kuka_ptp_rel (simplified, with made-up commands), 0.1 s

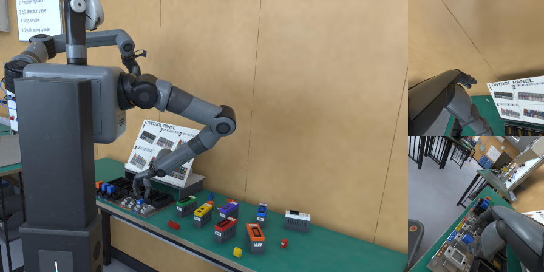R joints 16 74 -80 121 6 -13 33, 327 -149 83, 3 6 -100, 48 88 6, 28, tips 17 23 124, 25 68 125, 6 68 125, -13 41 60. L joints 107 40 -75 76 -102 81 -120, 605 -51 551, 0 0 -100, -100 0 0, 96, tips 17 13 122, 29 -106 123, 6 -107 125, -18 -107 121. Torso joints 814. Base. Camera -993 -453 694, 97 2 -24, 4 -100 4

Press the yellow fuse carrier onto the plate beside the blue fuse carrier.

R: PTP_REL {A1 4.20, A2 5.04, A3 -4.85, A4 2.70, A5 1.90, A6 3.20, A7 -2.80}
R: GRIP(40.4)
R: SET_ring({ring_x 0.1, ring_y -0.8, ring_z 1.5})
L: PTP_REL {A1 -0.02, A2 0.01, A3 0.00, A4 -0.05, A5 0.01, A6 -0.02, A7 -0.05}
